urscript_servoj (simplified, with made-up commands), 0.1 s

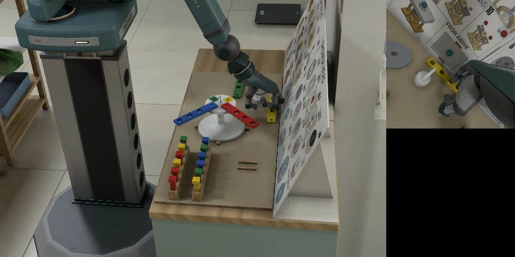R joints -86 63 91 -9 -8, 97 610 21, 8 -5 -100, -3 100 -5, 21, tips 16 22 106, 17 71 108, 6 44 74. Torso joints 734. Base. Camera 1602 710 1061, -79 -17 -59, -16 98 -6
servoj([-1.4935, 1.1017, 1.5892, -0.1510, -0.1367])
rq_move(200)
set_thumb([0.016, 0.022, 0.106])
set_index([0.017, 0.071, 0.108])
set_middle([0.006, 0.044, 0.074])
set_torso([0.734])
set_base([0.000, 0.000, 0.0000])

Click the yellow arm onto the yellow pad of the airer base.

servoj([-1.4943, 1.1207, 1.5893, -0.1766, -0.1004])
set_index([0.018, 0.072, 0.107])
